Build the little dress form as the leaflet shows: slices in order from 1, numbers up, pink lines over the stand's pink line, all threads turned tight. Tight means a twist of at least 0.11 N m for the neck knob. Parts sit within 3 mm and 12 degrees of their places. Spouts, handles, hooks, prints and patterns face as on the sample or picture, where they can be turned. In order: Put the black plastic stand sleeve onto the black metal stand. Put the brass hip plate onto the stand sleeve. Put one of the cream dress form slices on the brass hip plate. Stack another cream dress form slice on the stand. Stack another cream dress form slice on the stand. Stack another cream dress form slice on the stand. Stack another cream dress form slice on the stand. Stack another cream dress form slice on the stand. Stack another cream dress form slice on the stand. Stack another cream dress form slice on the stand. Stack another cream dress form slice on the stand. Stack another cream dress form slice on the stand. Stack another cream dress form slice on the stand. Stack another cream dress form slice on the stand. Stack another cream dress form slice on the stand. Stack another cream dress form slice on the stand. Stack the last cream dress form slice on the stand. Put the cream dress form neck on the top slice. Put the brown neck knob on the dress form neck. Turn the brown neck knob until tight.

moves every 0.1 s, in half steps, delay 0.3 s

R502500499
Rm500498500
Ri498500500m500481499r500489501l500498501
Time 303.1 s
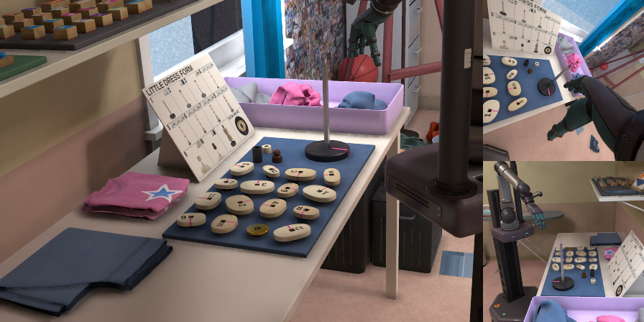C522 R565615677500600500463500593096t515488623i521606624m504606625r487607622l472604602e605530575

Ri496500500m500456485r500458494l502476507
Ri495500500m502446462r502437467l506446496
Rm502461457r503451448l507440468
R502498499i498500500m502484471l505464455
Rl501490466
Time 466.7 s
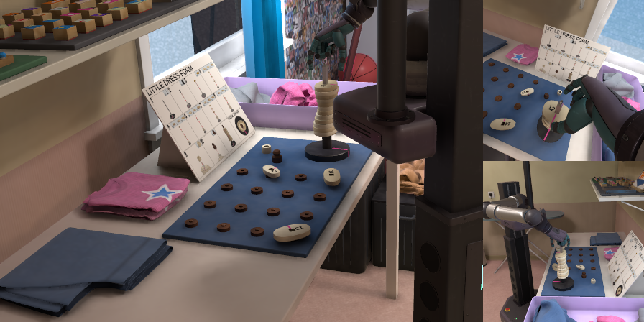C522 R546629728487591461405500531050t515502624i515591625m507544570r490540561l478539556e634585673

R463544394498448501500r500500502e489532510
R463552394498448501500m500500501l500500501
R464554395500450500500r500501501
R464554395500450500500r500501501
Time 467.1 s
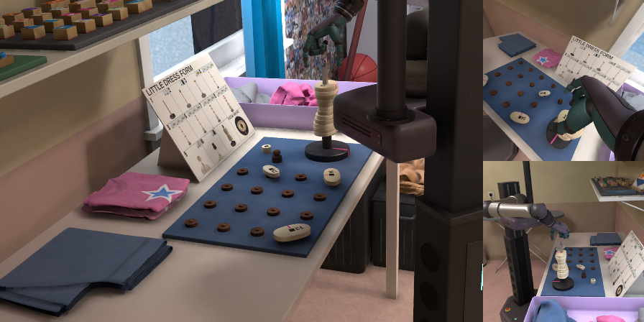C522 R542629713499591460400500504050t514503624i515591625m507543574r490539564l479539559e633586674

R464554395500450500500e472530520
R464554395500448500500e466532521
R466554395500450500500e464536522
R466552395500450500500
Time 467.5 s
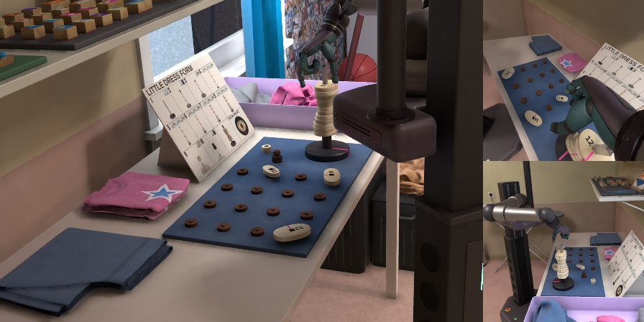C522 R537637697510591461403500476050t514503624i515591625m507543574r490540565l478539559e630591677

R466554395500450500500
R465552393500450500500
R465554393500448500500e440528528
R465554393500448500500e430534529
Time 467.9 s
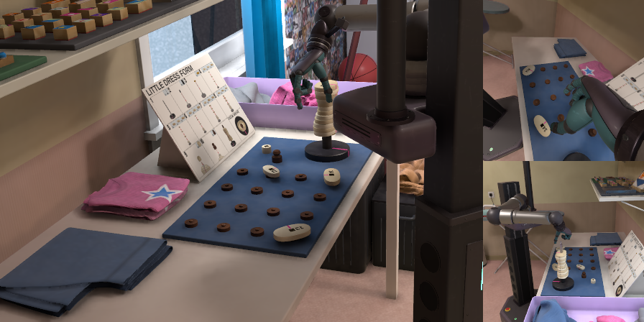C522 R532646680521591465413500450050t514503624i515591625m507543574r490540566l478539559e623596680

R468554394500448500500e422536528
R468552394500450500500
R468554394500450500500
R467554392498450501500
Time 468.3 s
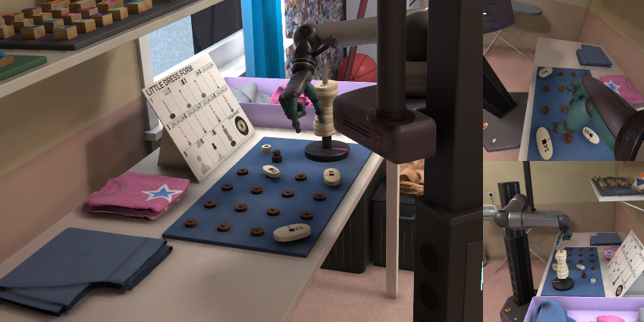C522 R527655664530591472431500427050t514503624i515591625m507543574r490540566l478539559e613600684

R468554394498450501500e398536517
R468554394498450501500e391540512
R469554393501450502500e384538506
R469554393501450502500e376538499
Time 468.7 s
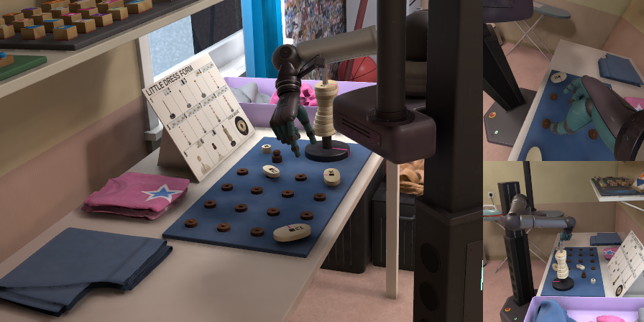C522 R522664647537591481454500411050t514503624i515591625m507543574r490540566l478539559e598605688

R469554393501450502500e370538491
R469554393500450500500e366536483
R471554392500450500500e364536474
R471552392500450500500e360536462
